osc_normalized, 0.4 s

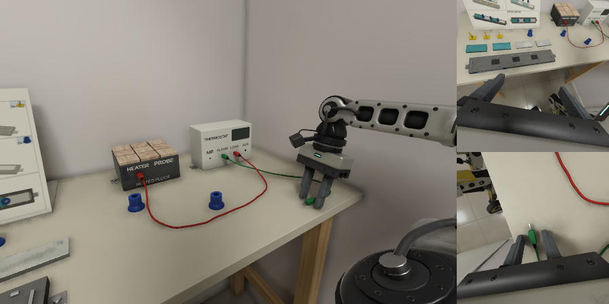R 221 -553 16, 8 20 -98, 92 -39 0, 36. L 275 192 226, 56 -47 -68, -66 -75 -3, 110. Base. Head -52 20. Camera 98 -73 297, 58 -74 -34, -78 -62 0

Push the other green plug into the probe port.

[0.000, 0.000, 0.000, 0.000, 0.000, 0.000, 1.00, 0.000, 0.000, 0.000, 0.000, 0.000, 0.000, -1.00, 0.000, 0.000, 0.000, 0.000, 0.000]
